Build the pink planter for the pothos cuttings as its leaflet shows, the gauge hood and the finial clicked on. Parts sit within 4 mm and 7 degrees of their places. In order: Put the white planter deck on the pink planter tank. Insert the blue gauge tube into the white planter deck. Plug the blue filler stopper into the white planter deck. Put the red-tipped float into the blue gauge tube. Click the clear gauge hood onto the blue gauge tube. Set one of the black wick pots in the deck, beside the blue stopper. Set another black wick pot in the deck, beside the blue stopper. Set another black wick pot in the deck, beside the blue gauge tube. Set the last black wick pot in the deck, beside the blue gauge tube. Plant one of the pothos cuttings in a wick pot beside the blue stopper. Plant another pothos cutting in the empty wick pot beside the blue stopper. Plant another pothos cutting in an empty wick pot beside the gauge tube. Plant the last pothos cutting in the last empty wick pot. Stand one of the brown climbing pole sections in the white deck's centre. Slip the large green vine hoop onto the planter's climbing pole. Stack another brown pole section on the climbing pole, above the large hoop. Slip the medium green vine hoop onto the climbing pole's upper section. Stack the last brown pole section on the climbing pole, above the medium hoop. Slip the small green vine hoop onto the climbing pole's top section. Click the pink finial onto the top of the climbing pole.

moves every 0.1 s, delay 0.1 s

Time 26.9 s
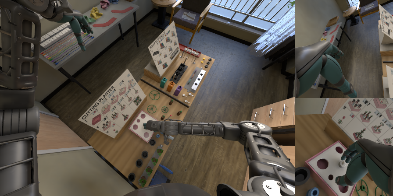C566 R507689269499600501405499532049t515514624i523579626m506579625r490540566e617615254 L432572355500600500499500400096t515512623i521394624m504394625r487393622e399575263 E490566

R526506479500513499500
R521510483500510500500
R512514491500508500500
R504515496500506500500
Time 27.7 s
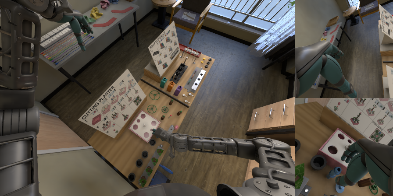C566 R519695259500600501416500555049t515514624i523579626m506579625r490540566e626616239 L432572355500600500499500400096t515512623i521394624m504394625r487393622e399575263 E490566

hold
hold
R500510499499500499500t500505500i500495500m500495500e497503503
R500520499e494506502
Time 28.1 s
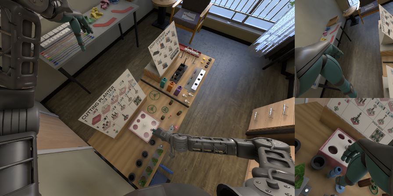C566 R520697259501600500416501555047t515515624i523577626m506577625r490540566e625616239 L432573355500600500499500400096t515512623i521394624m504394625r487393622e399576263 E490566

R500522500t500505500i500495500m500495500
R500519499t500504500i500494500m500495500
R500515500t500504500i500494500m500495500
R500512500t500504500i500494500m500495500
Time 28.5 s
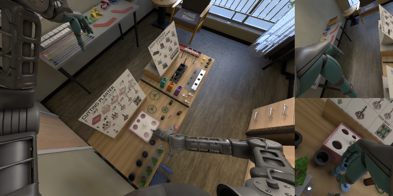C566 R519705259501600500416501555033t515521624i523570626m506570625r490540566e623619239 L432573355500600500499500400096t515512623i521394624m504394625r487393622e399576263 E490566

R500507500t500504500i500494500m500495500
Rt500505500i500494500m500495500
Rt500505500i500494500m500495500
Rt500505500i500494500m500495500
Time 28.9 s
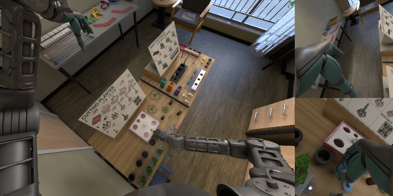C566 R519707259501600500416501555021t515527625i523562626m506564625r490540566e622620238 L432573355500600500499500400096t515512623i521394624m504394625r487393622e399576263 E490566

Rt500505500i500494500m500495500
Rt500505500i500494500m500495500
Rt500505500i500494500m500495500
Rt500501499m500499499
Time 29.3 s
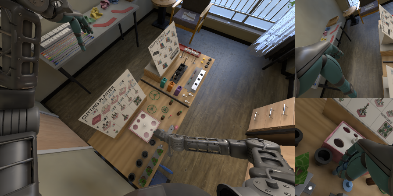C566 R519707259501600500416501555011t515531625i524556626m506559626r490540566e622620238 L432573355500600500499500400096t515512623i521394624m504394625r487393622e399576263 E490566

Rt500508498i499496498m500497498r500500499
R500499500t501515495i499494497m500494497r500500497
R500491500500502500500t502519494i498493497m500492497
R500481501500504500500i498492496r500500497
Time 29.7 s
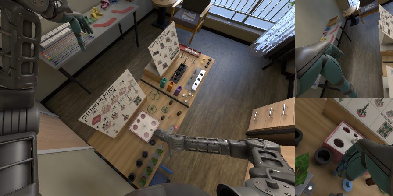C566 R519707259501600500416501555009t515533624i524555626m506558625r490540564e622620238 L432573355500600500499500400096t515512623i521394624m504394625r487393622e399576263 E490566

R499471501500508500500i498491496m499491496r500500497
R496465504500512500500
R490466509500514500500i498491497r500500497
R483470516500515500500e487512505
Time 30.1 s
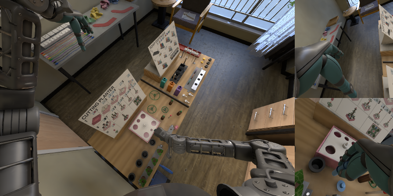C566 R518692261501600499427501568008t515533624i524555625m506558625r490540560e623619237 L432573355500600500499500400096t515512623i521394624m504394625r487393622e399576263 E490566

R480473519500516500500r500501497e480517508
R480477520500515500500
R483486517500512500500
R486496513500509500500r499501499
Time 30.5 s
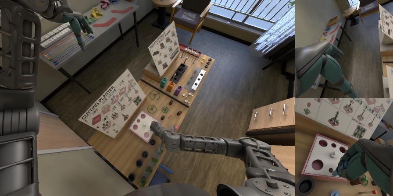C566 R510683268500600499442501581008t515533624i524554626m506558625r490541557e617625239 L432573355500600500499500400096t515512623i521394624m504394625r487393622e399576263 E490566

R492509508501508500500
R497519503501508500500
R499522500500507500500
R500518500500505500500
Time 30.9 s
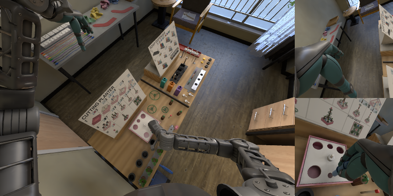C566 R507689271500600499454501589008t515533624i524554626m506558625r489542556e609631237 L432573355500600500499500400096t515512623i521394624m504394625r487393622e399575263 E490566

R500510500500503500500
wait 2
R500500500
R500501500
R499503500501500500500
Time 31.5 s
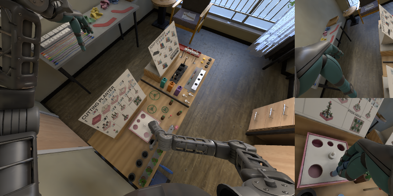C566 R507691271500600499456501590008t515533624i524554626m506558625r489542556e608632236 L432573355500600500499500400096t515512623i521394624m504394625r487393622e399576263 E490566

R498504500
R498505499501500500500
R499505500
R500505500
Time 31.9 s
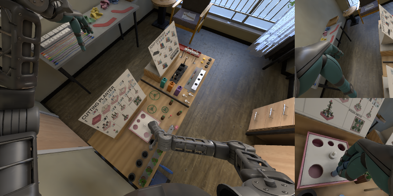C566 R507693271500600500456500590008t515533624i524554626m506558625r489542556e608633236 L432573355500600500499500400096t515512623i521394624m504394625r487393622e399576263 E490566

R500505500
R500505500
R500505500
R500505500
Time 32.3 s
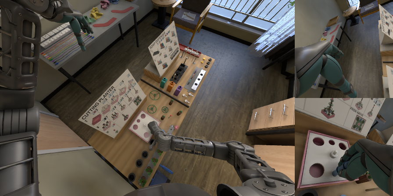C566 R506695271500600501456500590008t515533624i524554626m506558625r489542556e607633235 L432573355500600500499500400096t515512623i521394624m504394625r487393622e399576263 E490566

R500505500
R500505500
R500505500
R500505500
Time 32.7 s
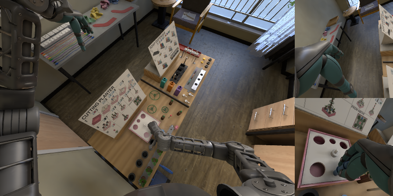C566 R506698271500600501456500590008t515533624i524554626m506558625r489542556e607634235 L432573355500600500499500400096t515512623i521394624m504394625r487393622e399576263 E490566

R500505500
R500506500e500500503
R500506500
R500505501
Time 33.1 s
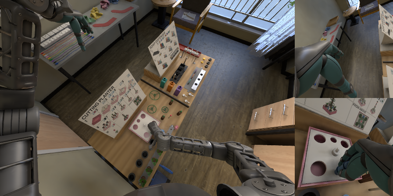C566 R506700271500600501456500590008t515533624i524554626m506558625r489542556e606634235 L432573355500600500499500400096t515512623i521394624m504394625r487393622e399576263 E490566

R500504500
R500505500
R500505501
R500505501
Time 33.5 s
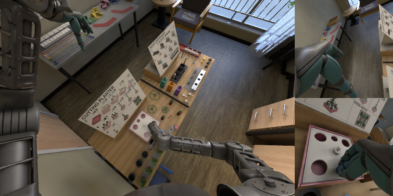C566 R506702271500600501456500590008t515533624i524554626m506558625r489542556e606634235 L432572355500600500499500400096t515512623i521394624m504394625r487393622e399575263 E490566

R500505500
R500504500
hold
R501503500
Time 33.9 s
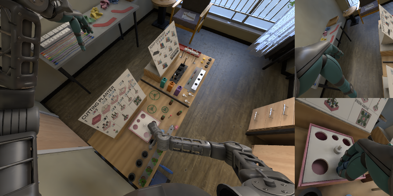C566 R506704271500600501456499590008t515532624i524554625m506557625r489542556e606634235 L432572355500600500499500400096t515512623i521394624m504394625r487393622e399575263 E490566

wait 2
Rt501510497i499495498m500495498
R501502501t500502500i500499500m500499500
R501501500t500498500i500502500m500502500
R501501500t500497500i500504500m500504500
R501500500t500493500i501511500m500509500r500499501
R500497500t500484499i500520499m500517500r500499505
R500489500t500490500i499517500m500513500r501498506
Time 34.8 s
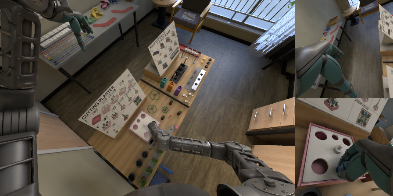C566 R507704271500600501456500590017t515528624i524559626m506562625r489542557e606634235 L432572355500600500499500400096t515512623i521394624m504394625r487393622e399575263 E490566

R500481500i499509500r500499506
R500472500r500499504
R501467500500501500500t500501500r500500503
R504473500500502500500e506494504
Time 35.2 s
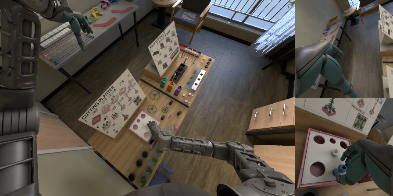C566 R506696271500600501456499590042t515518624i524575625m506575625r490540564e607633235 L432572355500600500499500400096t515512623i521394624m504394625r487393622e399575263 E490566

R508485499500503500500
R517501498500505500500
R526516497499507499500
R533525496499509500500
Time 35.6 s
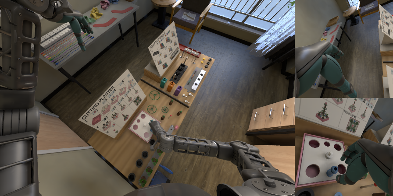C566 R512690270500600500462500593041t515519624i524575625m506575625r490540566e613630233 L432573355500600500499500400096t515512623i521394624m504394625r487393622e399576263 E490566

R537530497500510500500
R536533496500510500500e515490489
R530532497500509500500
R518528499500506500500
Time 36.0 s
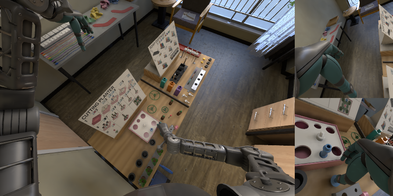C566 R527703269500600500476500597041t515519624i524575625m506575625r490540566e619626228 L432573355500600500499500400096t515512623i521394624m504394625r487393622e399576263 E490566

R507523499500504500500
R501513499
hold
hold
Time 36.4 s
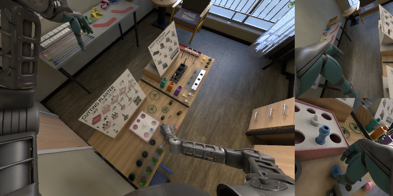C566 R531711268500600500481500598041t515519624i524575625m506575625r490540566e618627226 L432572355500600500499500400096t515512623i521394624m504394625r487393622e399575263 E490566

hold
hold
hold
R499506501500501500500t500505500i500495500m500495500
R498512501
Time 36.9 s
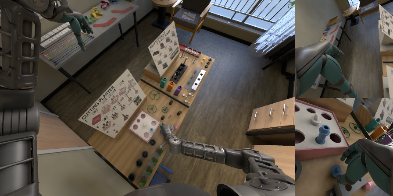C566 R531711268500600500481500598041t515519624i524575625m506575625r490540566e618628226 L432573355500600500499500400096t515512623i521394624m504394625r487393622e399575263 E490566

R498513500i500495500m500495500
R500510500t500504500i500495500m500495500
R501505500i500495500m500495500
Rt500504500i500495500m500495500
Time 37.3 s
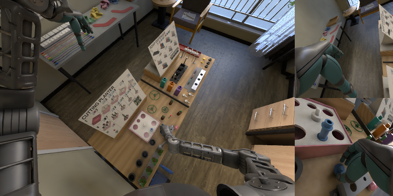C566 R530716269500600500482501598029t515524624i524569625m506569625r490540566e616629226 L432573355500600500499500400096t515512623i521394624m504394625r487393622e399575263 E490566

Rt500504500i500495500m500495500
Rt500504500i500495500m500495500
Rt499504500i500494500m500495500
Rt499504500i500494500m500495500
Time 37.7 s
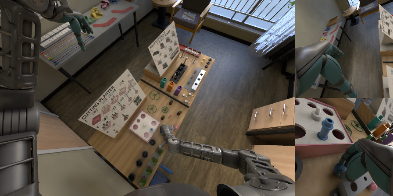C566 R530716269500600500482500598017t516529624i524562626m506561625r490540566e616629226 L432573355500600500499500400096t515512623i521394624m504394625r487393622e399575263 E490566

Rt500504500i500494500m500495500
Rt500505500i500494500m500495500
Rt501500500i500499500m500495500
R500499500t501507498i499496498m500498498
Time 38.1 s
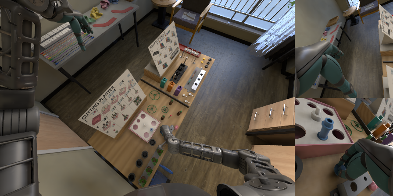C566 R530716269500600500482500598009t515532625i525556626m506556626r490540566e616629226 L432573355500600500499500400096t515512623i521394624m504394625r487393622e399575263 E490566

R500490500500498500500t501514496i498494497m500496497r500500497
R500478500500496500500
R500467501500494499500r500500497e514486510
R498462503500491500500i498493497r500500497
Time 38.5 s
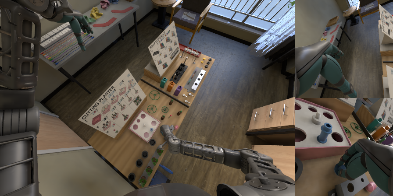C566 R530710269501600500478501598007t515534624i524556626m506556625r490540563e620626228 L432573355500600500499500400096t515512623i521394624m504394625r487393622e399576263 E490566

R491465511500489500500t502512496m500494497
R484473519500488500500t502514495i498492497r500500497
R475483530500487500500t502515495m500493497r500501497
R469491536500485500500
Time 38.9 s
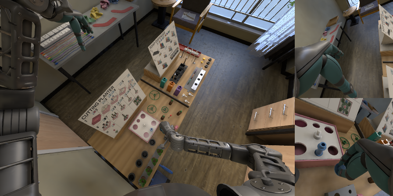C566 R526697273501600500464500593007t515534624i524556625m506556625r490540560e622622233 L432572355500600500499500400096t515512623i521394624m504394625r487393622e399575263 E490566

R463496536500483500500i498491497r500501498
R458498531500482500500t502516494m499492496r500501498e472507535
R453499522500482501500e468507533
R450499513500483501500r500501499e464509528
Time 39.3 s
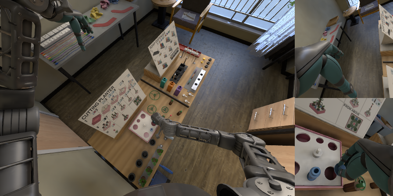C566 R511695288501600500442501581007t515534624i524556626m507556625r490542557e612626247 L432572355500600500499500400096t515512623i521394624m504394625r487393622e399575263 E490566

R448500503500484500500e462509524
R449501497500485500500 L500500500
R456504496500488500500
R467508496500491500500
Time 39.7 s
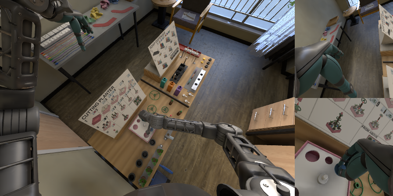C566 R486695290501600501422501563007t515534624i524556626m506556625r490543556e591630259 L432572355500600500499500400096t515512623i521394624m504394625r487393622e399575263 E490566

R482512497500494501500
R494514499500496501500
R500510500
R500504500
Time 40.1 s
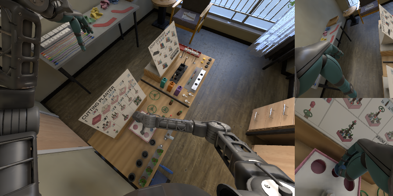C566 R479700290501600501417500556007t515534624i524556626m506556625r490543556e587632260 L432573355500600500499500400096t515512623i521394624m504394625r487393622e399575263 E490566

hold
hold
R501500500
R501502500
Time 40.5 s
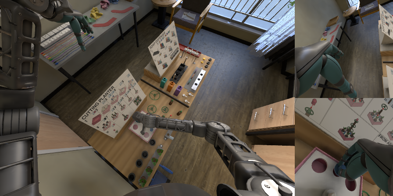C566 R479701290501600501417500556007t515534624i524556626m506556625r490543556e587632259 L432573355500600500499500400096t515512623i521394624m504394625r487393622e399575263 E490566

R501504500499500500500
R501505499
R501505500
R500506500
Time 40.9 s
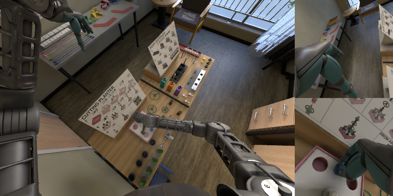C566 R480703289501600500417501556007t515534624i524556626m506556625r490543556e587632259 L432573355500600500499500400096t515512623i521394624m504394625r487393622e399575263 E490566

R500506500
R500505500
R500505500
R500504500
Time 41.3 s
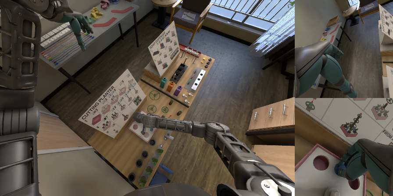C566 R479705290500600500417500556007t515534624i524556626m506556625r490543556e586633259 L432572355500600500499500400096t515512623i521394624m504394625r487393622e399575263 E490566

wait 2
Rt501511497i499494498m500495498
R501502499t500503499i500498499m500499499
R501501499t500499500i500501500m500501500
R501499499t500497500i500504500m500503500
R501492500t500495500i500506500m500507500
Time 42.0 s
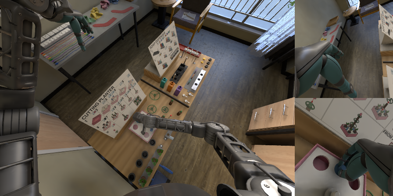C566 R480705289500600500417500556010t514532624i524557626m506557625r490543556e586633258 L432573355500600500499500400096t515512623i521394624m504394625r487393622e399576263 E490566

R500483500t500487500i501515499m500515500r500498505
R501477501500501500500t500492501i500512500m500512501r500497506e506493507
R504476501t501496500i499507500m500506500r500498507
R512480502499502500500m500501500r500500505
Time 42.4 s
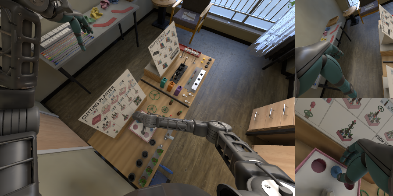C566 R480697290500600500417500556034t514522624i524571625m506571625r490540561e588631260 L432572355500600500499500400096t515512623i521394624m504394625r487393622e399575263 E490566

R523487503500502500500r500500504
R536491504500503500500
R544493505500504500500r500500501
R549495505500505500500
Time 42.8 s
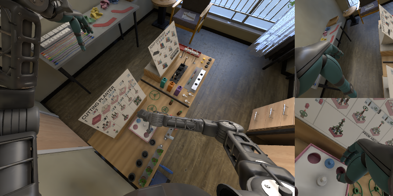C566 R492691291500600500420500560033t515523624i523571625m506571625r490540566e598627259 L432572355500600500499500400096t515512623i521394624m504394625r487393622e399575263 E490566

R550495506500505500500
R551495506499505500500e538475490
R550494507500506500500e536472490
R550495507500506499500
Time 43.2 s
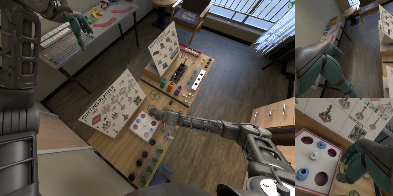C566 R517689294500600500426500567033t515523624i523571625m506571625r490540566e619615253 L432572355500600500499500400096t515512623i521394624m504394625r487393622e399575263 E490566

R550496506500505499500 L500500500
R550496506500505500500
R548497506500505500500
R541501505500504500500
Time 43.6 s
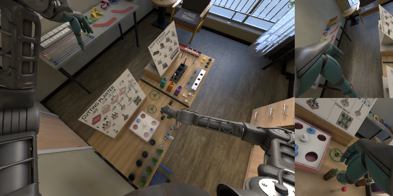C566 R539687297501600500431501572033t515523624i523571625m506571625r490540566e632602246 L432572355500600500499500400096t515512623i521394624m504394625r487393622e399575263 E490566

R530505504
R517511502500502500500
R507515500
R500510500
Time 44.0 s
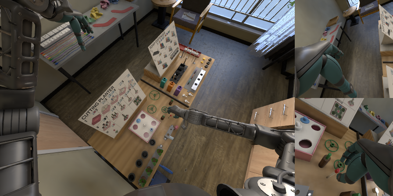C566 R548692299500600500433500574033t515523624i523571625m506571625r490540566e635599245 L432573356500600500499500400096t515512623i521394624m504394625r487393622e399576264 E490566

R500504500
hold
hold
hold
hold
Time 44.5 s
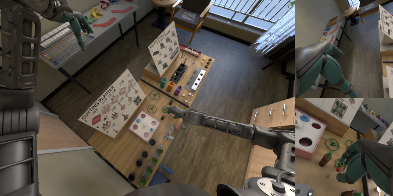C566 R547692297501600500433501575033t515523624i523571625m506571625r490540566e634599243 L432572355500600500499500400096t515512623i521394624m504394625r487393622e399575263 E490566

R499506501t500504500i500495500m500496500
R498512501
R498513500i500495500m500496500
R500509500500501500500t500503500i500495500m500496500
